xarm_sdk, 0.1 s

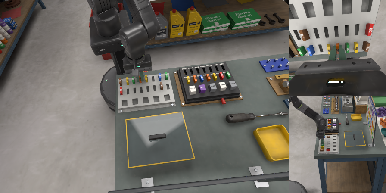R 491 103 32, 0 0 -100, -11 -99 0, 8. Base. Camera 926 81 588, -52 3 -86, 21 97 -9
arm.set_servo_cartesian([490.8, 103.1, 32.3, 179.8, 0.2, -6.5])
arm.set_gripper_position(60)
base.move(0.0, 0.0, 0.0)

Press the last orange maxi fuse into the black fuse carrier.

arm.set_servo_cartesian([490.1, 102.8, 37.5, 179.8, 0.2, -6.5])
arm.set_gripper_position(0)
base.move(0.1, 0.0, 0.0)
